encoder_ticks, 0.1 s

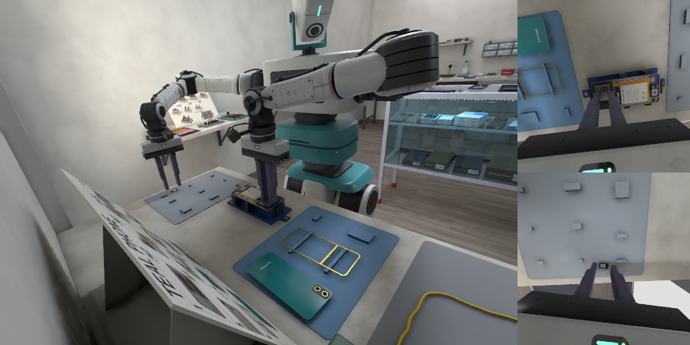R joints 103 58 -113 98 96 -78 -40, 471 -326 29, 0 0 -100, 98 -20 0, 33. L joints 101 25 -102 113 97 -79 85, 372 63 55, 0 0 -100, -2 -100 0, 19. Torso joints 343. Base. Camera 798 489 393, -63 -67 -40, -70 71 -10
3224,2705,766,3165,3135,1164,1593,33,3200,2336,885,3337,3148,1144,3020,19,343,0,0,2048

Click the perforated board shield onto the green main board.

3224,2705,766,3165,3135,1164,1593,33,3200,2336,885,3335,3148,1144,3018,15,343,0,0,2048
